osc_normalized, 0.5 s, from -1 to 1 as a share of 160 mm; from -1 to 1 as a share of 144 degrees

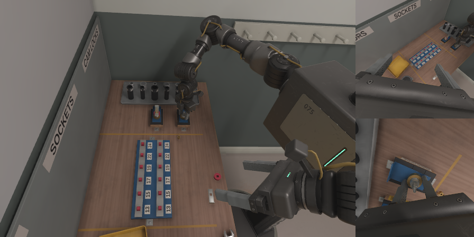R 313 -499 52, 0 0 -100, -31 95 0, 37. L 472 62 515, 47 -63 -63, -88 -40 -26, 110. Base. Camera 689 191 935, -29 -58 -76, -93 36 7

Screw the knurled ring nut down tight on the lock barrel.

[-0.005, -0.002, -0.001, 0.000, 0.000, -0.081, 0.70, 0.000, 0.000, 0.000, 0.000, 0.000, 0.000, -1.00, 0.000, 0.000, 0.000]
